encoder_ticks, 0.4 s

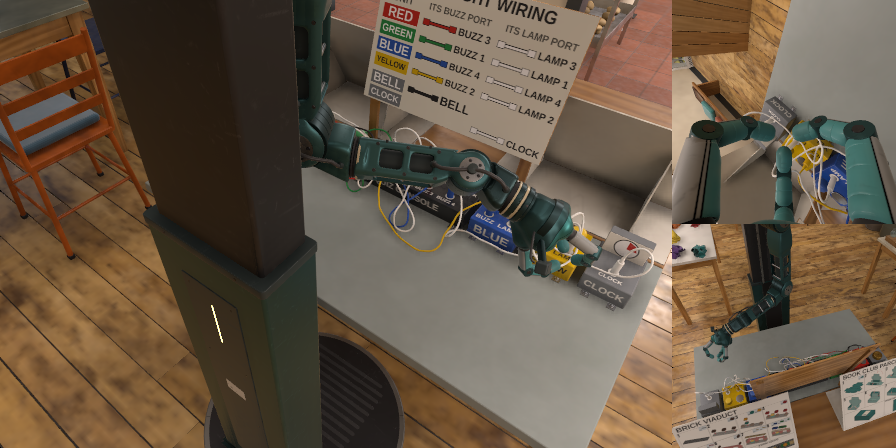R joints 63 -10 98 -48 -23 -104, 259 -390 151, 37 -51 -78, 19 86 -48, 23, tips 0 -20 137, 17 10 136, -17 10 137. Torso joints 808. Base. Camera -417 -411 781, 57 43 -70, 60 -80 1
2764,1937,3162,1504,1790,866,23,0,-20,137,17,10,136,-17,10,137,808,0,0,2048

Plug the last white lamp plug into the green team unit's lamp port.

2803,1948,3136,1514,1826,881,23,0,-20,136,17,10,137,-18,11,137,808,0,0,2048
